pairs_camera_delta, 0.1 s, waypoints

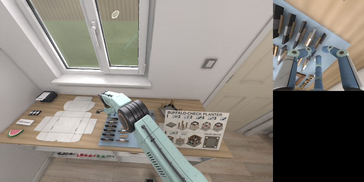R -220 220 813, 0 72 69, 5 -69 72, 24, tips 0 -20 147, 17 10 147, -17 10 146. Base. Camera 790, 0 -73 -69

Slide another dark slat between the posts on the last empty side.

position x=+0 y=+11 z=+10 grip=-1 thumb thumb_x=+0 thumb_y=-1 thumb_z=+0 index index_x=+0 index_y=+0 index_z=+0 middle middle_x=+0 middle_y=+0 middle_z=+0 | base forward=+0 left=+0 turn_left=+0.0
